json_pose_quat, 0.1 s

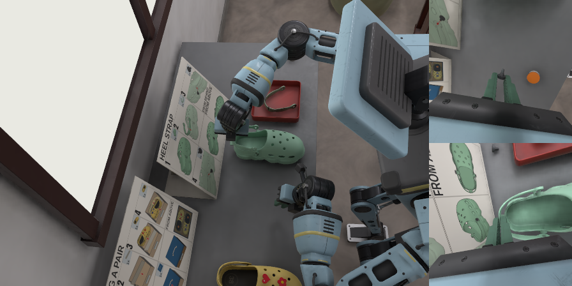R 600 -190 102, 9 -25 -96, -99 7 -11, 4. L 440 56 66, 48 -16 -86, -86 11 -50, 15. Base. Camera 475 583 1341, 13 -51 -85, -99 -3 -13
{"right": {"position": [0.600, -0.190, 0.102], "rotation": [0.052, 0.670, -0.729, 0.126], "gripper": 0.004}, "left": {"position": [0.440, 0.056, 0.066], "rotation": [0.133, -0.628, 0.732, -0.226], "gripper": 0.015}, "base": [0.000, 0.000, 0.000]}

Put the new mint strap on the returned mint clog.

{"right": {"position": [0.600, -0.186, 0.099], "rotation": [0.056, 0.670, -0.728, 0.131], "gripper": 0.007}, "left": {"position": [0.441, 0.057, 0.066], "gripper": 0.000}}
